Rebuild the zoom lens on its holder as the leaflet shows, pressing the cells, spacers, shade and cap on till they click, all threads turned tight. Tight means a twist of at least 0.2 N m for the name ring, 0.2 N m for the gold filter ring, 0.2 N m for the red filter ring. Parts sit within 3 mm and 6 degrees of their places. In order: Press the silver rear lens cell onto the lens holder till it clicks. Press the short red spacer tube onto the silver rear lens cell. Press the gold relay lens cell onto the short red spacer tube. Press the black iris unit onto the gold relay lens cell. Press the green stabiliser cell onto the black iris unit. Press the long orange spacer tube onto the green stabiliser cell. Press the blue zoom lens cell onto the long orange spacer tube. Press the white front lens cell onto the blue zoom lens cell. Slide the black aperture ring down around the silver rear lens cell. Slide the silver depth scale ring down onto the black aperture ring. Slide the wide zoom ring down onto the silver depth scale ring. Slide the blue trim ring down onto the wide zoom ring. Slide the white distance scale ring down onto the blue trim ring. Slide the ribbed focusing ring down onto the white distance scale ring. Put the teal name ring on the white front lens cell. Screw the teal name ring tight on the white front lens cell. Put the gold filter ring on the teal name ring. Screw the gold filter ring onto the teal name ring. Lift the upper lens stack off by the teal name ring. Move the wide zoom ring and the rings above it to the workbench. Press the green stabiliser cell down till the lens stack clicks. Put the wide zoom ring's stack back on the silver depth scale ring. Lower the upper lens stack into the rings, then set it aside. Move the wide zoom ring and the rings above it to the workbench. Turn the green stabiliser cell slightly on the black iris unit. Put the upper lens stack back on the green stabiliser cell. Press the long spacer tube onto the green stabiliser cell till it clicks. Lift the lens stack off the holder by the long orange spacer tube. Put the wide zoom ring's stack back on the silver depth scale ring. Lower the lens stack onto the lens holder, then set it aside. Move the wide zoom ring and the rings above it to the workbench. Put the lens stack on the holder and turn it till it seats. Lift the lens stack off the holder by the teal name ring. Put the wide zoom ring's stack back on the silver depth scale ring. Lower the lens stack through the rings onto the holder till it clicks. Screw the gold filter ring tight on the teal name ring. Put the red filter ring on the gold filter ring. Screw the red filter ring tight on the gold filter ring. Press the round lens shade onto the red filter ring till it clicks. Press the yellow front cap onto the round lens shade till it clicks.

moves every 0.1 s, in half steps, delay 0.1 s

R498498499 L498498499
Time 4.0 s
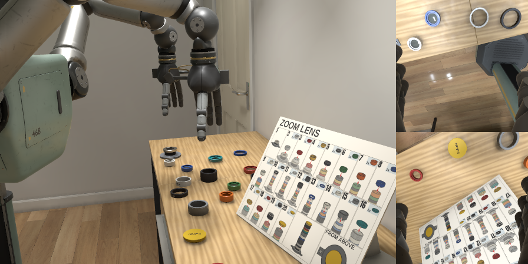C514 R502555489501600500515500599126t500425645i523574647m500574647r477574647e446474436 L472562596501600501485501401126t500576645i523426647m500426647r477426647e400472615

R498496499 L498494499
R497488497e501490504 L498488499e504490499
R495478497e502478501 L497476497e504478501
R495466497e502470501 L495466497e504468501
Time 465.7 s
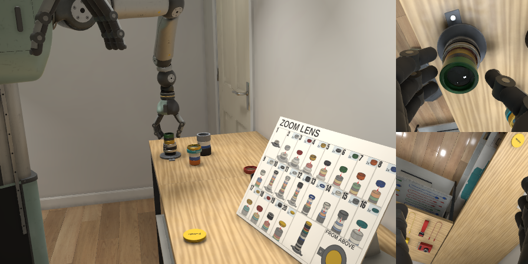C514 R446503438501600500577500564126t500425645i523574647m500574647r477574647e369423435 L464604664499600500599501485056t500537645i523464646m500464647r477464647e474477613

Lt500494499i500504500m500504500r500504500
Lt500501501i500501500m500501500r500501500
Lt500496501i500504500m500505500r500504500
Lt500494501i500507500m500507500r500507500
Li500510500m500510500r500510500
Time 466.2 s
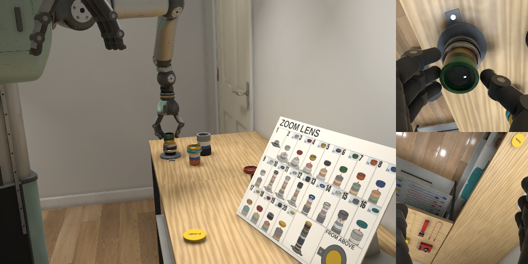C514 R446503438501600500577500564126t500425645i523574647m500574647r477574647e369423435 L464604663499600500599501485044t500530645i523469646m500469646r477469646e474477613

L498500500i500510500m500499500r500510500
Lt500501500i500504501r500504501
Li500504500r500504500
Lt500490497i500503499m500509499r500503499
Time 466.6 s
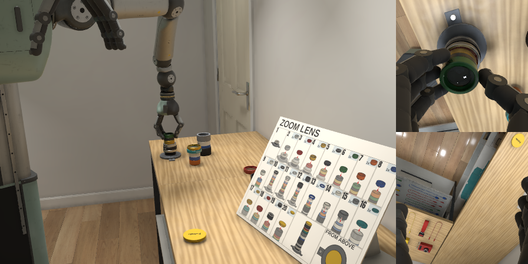C514 R446503438501600500577500564126t500425645i523574647m500574647r477574647e369423435 L464605663499600500599501485042t500528645i523478647m500468647r477478647e474477613

Lt500478492i500508497m500514497r500508497
Lt500471488i500512496m500518496r500512496
Lt500474489r500511496
Lt500474489i500512496m500519495r500511496
hold
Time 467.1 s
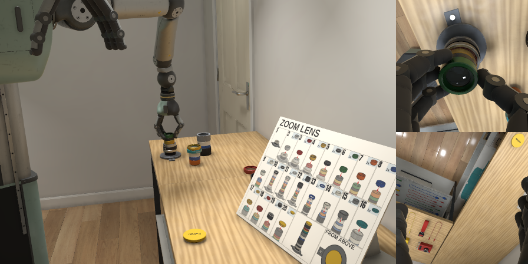C514 R446503438500600500577500564126t500425645i523574647m500574647r477574647e369423435 L464605663499600500599501485037t500524644i523480646m500469647r477481645e474477613

Lr500510497
hold
hold
L496496501
L498494500
hold
hold
hold
L498492500
L500492500
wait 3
L500492498
hold
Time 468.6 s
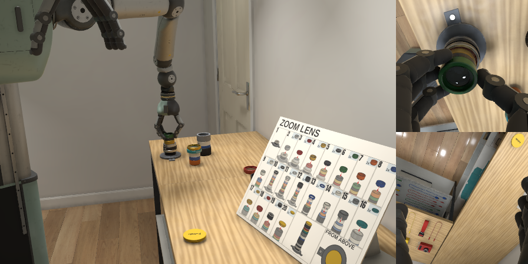C514 R446502438501600500577500564126t500425645i523574647m500574647r477574647e369423435 L464605663499600500599501485037t500524644i523480646m500469647r477481646e474477613

hold
hold
hold
L501492498
Lt500476490m500520495r500509497
hold
hold
hold
L503494497
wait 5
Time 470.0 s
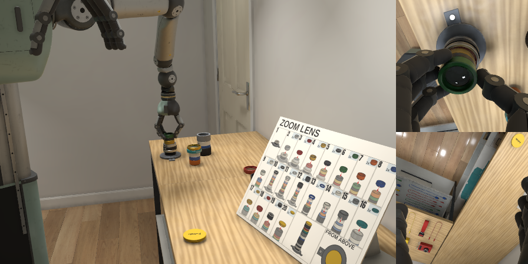C514 R446502438501600500577500564126t500425645i523574647m500574647r477574647e369423435 L464605663499600500599501485037t500523644i523480646m500468647r477481646e474476613

L505494497
hold
hold
hold
hold
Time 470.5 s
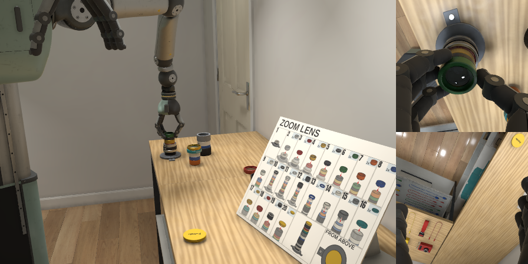C514 R446503438501600500577500564126t500425645i523574647m500574647r477574647e369423435 L465604663498600500599502485037t500523644i523480646m500468647r477481646e474476613

L500500498
Lt500477491i500511496m500521494
L500500498
hold
hold
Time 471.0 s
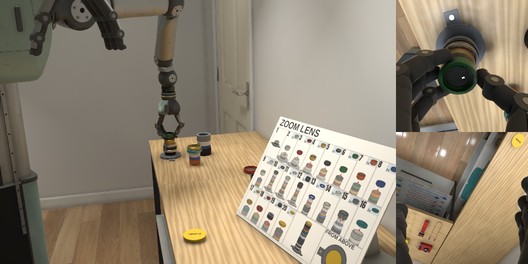C514 R446503438501600500577500564126t500425645i523574647m500574647r477574647e369423435 L465604663499600500599501485037t500523644i523480646m500469647r477481646e474476613

hold
hold
L499504496
L497508495
L499508494
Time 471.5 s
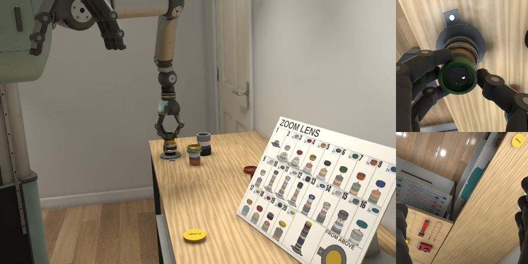C514 R446503438501600500577500564126t500425645i523574647m500574647r477574647e369423435 L464604663499600500599501485037t500523644i523480646m500469647r477481646e474476613

hold
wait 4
L499510494
L498514492
hold
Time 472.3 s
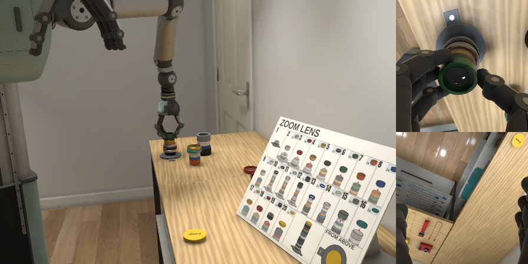C514 R446503438501600500577500564126t500425645i523574647m500574647r477574647e369423436 L464605663499600500599501485037t500523644i523480645m500469646r477482645e474477613

hold
hold
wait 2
L499516494
L498518492
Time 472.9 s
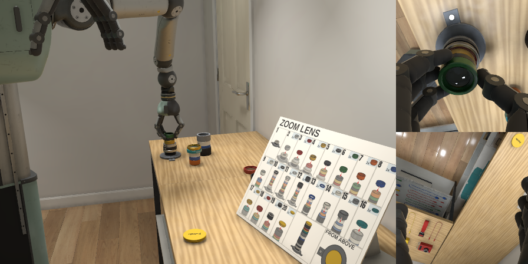C514 R446503438501600500577500564126t500425645i523574647m500574647r477574647e369423436 L464605663499600500599501485037t500523644i523480645m500469646r477482645e474477613

L498518492
hold
Lt500475489m500519496r500510497
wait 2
L499512494
L497506497
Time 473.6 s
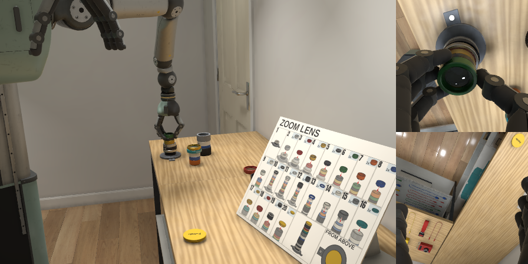C514 R446503438501600500577500564126t500425645i523574647m500574647r477574647e369423436 L464605663499600501599501485037t500523644i523480645m500468646r477482645e474477613

L496502499
L494498499t500481493i500509497m500515497r500508497
L494498499t500493498i500503499m500505499r500503499
Lt500501500i500499500m500499500r500499500
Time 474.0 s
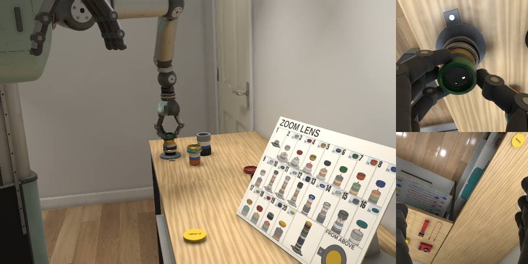C514 R446503438500600500577500564126t500425645i523574647m500574647r477574647e369423436 L464605663499600500599501485037t500523644i523480645m500468647r477481645e474477613

hold
Li500499500m500499500r500499500
L496498501t500500499i500499500m500499500r500499500
Lt500502500i500497500m500497500r500497500
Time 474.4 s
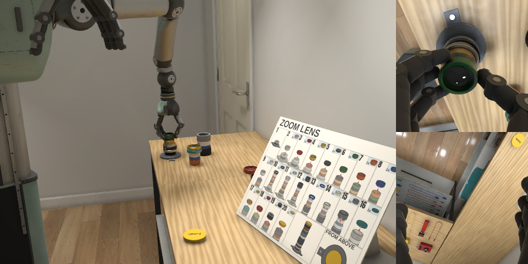C514 R446502438501600500577500564126t500425645i523574647m500574647r477574647e369423435 L464605663499600500599501485041t500525644i523478646m500466647r477480646e474477613

Lt500506500i500492500m500495500r500491500
Lt500507500i500491500m500496500r500487500
Li500494501m500499500r500490501
Lt500504501r500495501
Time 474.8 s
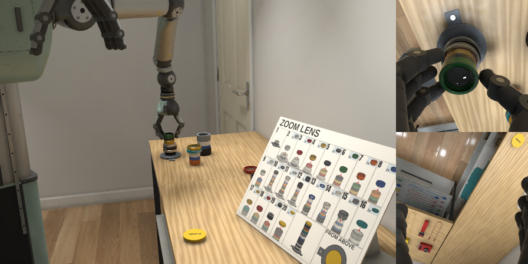C514 R446502438501600500577500564126t500425645i523574647m500574647r477574647e369423435 L464605663499600500599501485049t500529644i523472646m500463647r477473646e474477613

Lt500505501i500496501m500497500r500496501
Lt500507501i500493500m500494500r500494500
Lm500495500
Lm500498500
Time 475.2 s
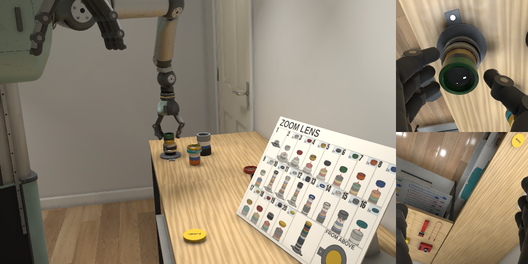C514 R446503438501600500577500564126t500425645i523574647m500574647r477574647e369423435 L464605663499600500599501485057t500535645i523467647m500461647r477466647e474477613

Lm500501500
Lt500502500i500498500m500501500r500498500
L498488499t500502500
L496478499m500502500
L494474501
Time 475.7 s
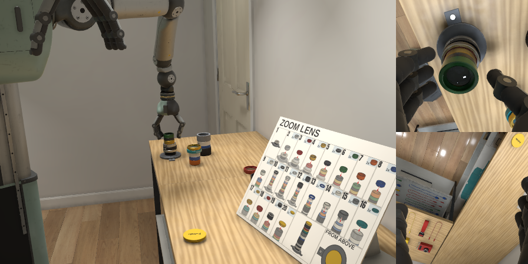C514 R446503438500600500577500564126t500425645i523574647m500574647r477574647e369423435 L464604663499600500599501485063t500539645i523462646m500459647r477462646e474476613

L494476501
L496484501
hold
hold
